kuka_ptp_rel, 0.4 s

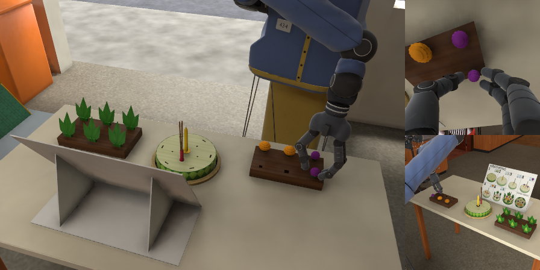R joints 116 -9 -111 102 -66 7 115, 636 267 866, 24 -2 -97, 9 100 0, 34, tips 0 -29 177, 15 28 178, -15 27 178. Torso joints 566. Base. Camera 1451 359 1542, -69 -41 -60, -52 85 2

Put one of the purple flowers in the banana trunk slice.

PTP_REL {A1 -0.25, A2 -0.08, A3 -0.13, A4 -0.01, A5 0.06, A6 -0.26, A7 0.05}
GRIP(27.9)
SET_thumb({thumb_x 0.0, thumb_y 4.9, thumb_z 0.1})
SET_index({index_x 0.0, index_y -5.1, index_z 0.1})
SET_middle({middle_x 0.0, middle_y -6.0, middle_z 0.1})
